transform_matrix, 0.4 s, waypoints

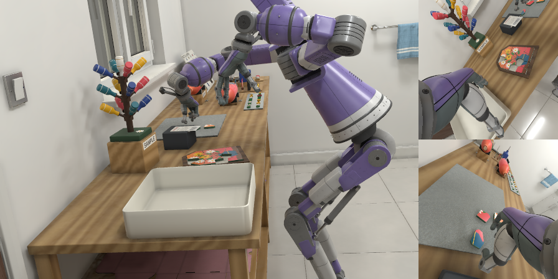R 596 -117 66, 1 10 -100, -16 -98 -10, 31, tips 16 15 108, 16 79 109, 6 43 74, -10 40 66. L 232 412 285, -27 18 -94, -94 16 30, 96, tips 15 12 123, 21 -106 124, 4 -106 125, -12 -107 122. Base. Camera -87 1833 560, 28 -92 -27, -96 -26 -11
right matrix: 0.987 -0.158 0.012 0.596 -0.159 -0.983 0.097 -0.117 -0.004 -0.098 -0.995 0.066; gripper: 0.031; thumb: 0.016 0.015 0.108; index: 0.016 0.079 0.109; middle: 0.006 0.043 0.074; ring: -0.010 0.040 0.066
left matrix: -0.211 -0.939 -0.271 0.232 -0.969 0.165 0.184 0.412 -0.128 0.301 -0.945 0.285; gripper: 0.096; thumb: 0.015 0.012 0.123; index: 0.021 -0.106 0.124; middle: 0.004 -0.106 0.125; ring: -0.012 -0.107 0.122
base: 0.000 0.000 0.000

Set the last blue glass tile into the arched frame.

right matrix: 0.973 -0.228 0.024 0.605 -0.230 -0.968 0.096 -0.131 0.002 -0.099 -0.995 0.015; thumb: 0.016 0.016 0.108; ring: -0.010 0.041 0.066
left matrix: -0.211 -0.939 -0.271 0.232 -0.969 0.165 0.184 0.412 -0.128 0.302 -0.945 0.285
